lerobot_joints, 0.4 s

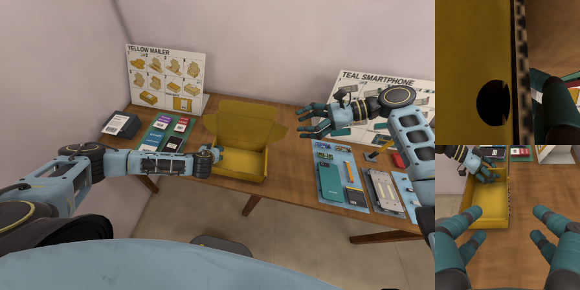R joints 48 42 -33 73 106 -87 16, 551 -188 222, 2 82 -58, 100 -2 0, 60, tips 18 -38 131, 19 38 131, -19 39 131, -19 -37 131. L joints 47 39 -89 108 2 -71 0, 502 123 29, 72 3 -69, -3 100 1, 3, tips 19 5 128, 19 -14 127, -19 -14 128, -19 5 129. Torso joints 742. Base. Head 12 55. Camera 125 22 629, 56 12 -82, 21 -98 0
{"right_j1.pos": 48.0, "right_j2.pos": 42.2, "right_j3.pos": -33.5, "right_j4.pos": 72.5, "right_j5.pos": 106.5, "right_j6.pos": -87.0, "right_j7.pos": 16.4, "right_grip.pos": 54, "right_thumb_x.pos": 18.4, "right_thumb_y.pos": -37.9, "right_thumb_z.pos": 130.8, "right_index_x.pos": 18.6, "right_index_y.pos": 38.3, "right_index_z.pos": 131.0, "right_middle_x.pos": -18.6, "right_middle_y.pos": 38.8, "right_middle_z.pos": 130.8, "right_ring_x.pos": -18.6, "right_ring_y.pos": -37.5, "right_ring_z.pos": 130.7, "left_j1.pos": 47.0, "left_j2.pos": 39.0, "left_j3.pos": -89.0, "left_j4.pos": 108.3, "left_j5.pos": 1.5, "left_j6.pos": -71.0, "left_j7.pos": -0.5, "left_grip.pos": 3, "left_thumb_x.pos": 18.7, "left_thumb_y.pos": 5.2, "left_thumb_z.pos": 127.8, "left_index_x.pos": 18.6, "left_index_y.pos": -13.8, "left_index_z.pos": 127.0, "left_middle_x.pos": -18.6, "left_middle_y.pos": -14.3, "left_middle_z.pos": 128.2, "left_ring_x.pos": -18.6, "left_ring_y.pos": 4.6, "left_ring_z.pos": 128.7, "t1.pos": 741.9, "forward.pos": 0.0, "left.pos": 0.0, "turn_left.pos": 0.0, "pan.pos": 12.0, "tilt.pos": 55.0}

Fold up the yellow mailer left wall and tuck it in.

{"right_j1.pos": 48.2, "right_j2.pos": 42.0, "right_j3.pos": -33.7, "right_j4.pos": 72.6, "right_j5.pos": 106.3, "right_j6.pos": -86.9, "right_j7.pos": 16.7, "right_grip.pos": 54, "right_thumb_x.pos": 18.4, "right_thumb_y.pos": -37.6, "right_thumb_z.pos": 130.8, "right_index_x.pos": 18.6, "right_index_y.pos": 38.0, "right_index_z.pos": 131.0, "right_middle_x.pos": -18.6, "right_middle_y.pos": 38.9, "right_middle_z.pos": 130.8, "right_ring_x.pos": -18.6, "right_ring_y.pos": -38.0, "right_ring_z.pos": 130.8, "left_j1.pos": 46.7, "left_j2.pos": 39.4, "left_j3.pos": -89.2, "left_j4.pos": 108.0, "left_j5.pos": -0.1, "left_j6.pos": -70.2, "left_j7.pos": 0.4, "left_grip.pos": 0, "left_thumb_x.pos": 18.5, "left_thumb_y.pos": -13.9, "left_thumb_z.pos": 115.7, "left_index_x.pos": 18.6, "left_index_y.pos": 11.0, "left_index_z.pos": 113.0, "left_middle_x.pos": -18.6, "left_middle_y.pos": 17.5, "left_middle_z.pos": 107.4, "left_ring_x.pos": -18.6, "left_ring_y.pos": -28.1, "left_ring_z.pos": 102.6, "t1.pos": 741.8, "forward.pos": 59.9, "left.pos": 0.3, "turn_left.pos": 0.1, "pan.pos": 11.9, "tilt.pos": 55.0}
